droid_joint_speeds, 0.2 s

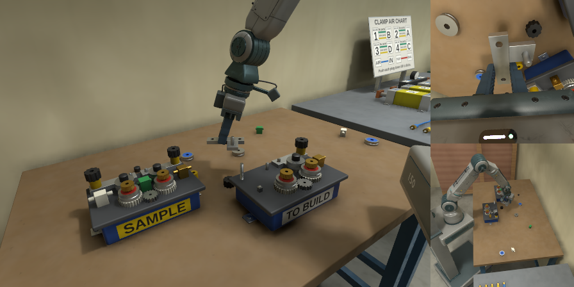R joints 33 36 15 113 5 18 -44, 561 -147 105, 29 8 -95, -30 95 -1, 23. Torso joints 557. Base. Camera 345 397 359, 36 -83 -42, -92 -38 -5

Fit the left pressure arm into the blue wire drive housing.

[0.43, -0.33, 0.60, 0.59, -0.20, 0.05, -0.77, 1.00, 0.000, 0.000, 0.000, 0.00]
